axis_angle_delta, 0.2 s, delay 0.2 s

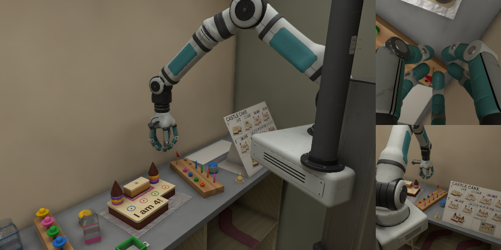R 532 366 1016, 0 0 -100, 99 -11 0, 26, tips 0 -23 145, 19 -6 145, 12 16 145, -12 16 145, -20 -6 145. Camera -439 674 1441, 87 -37 -31, -40 -92 -1

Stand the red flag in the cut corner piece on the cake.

position: 5.4 -6.4 -2.2; rotation: 0.00 -0.01 -1.00 17.0; gripper: 2.5; thumb: 0.0 -0.1 0.2; index: 0.3 -0.1 0.2; middle: 0.2 0.3 0.2; ring: -0.2 0.3 0.2; little: -0.3 -0.1 0.2
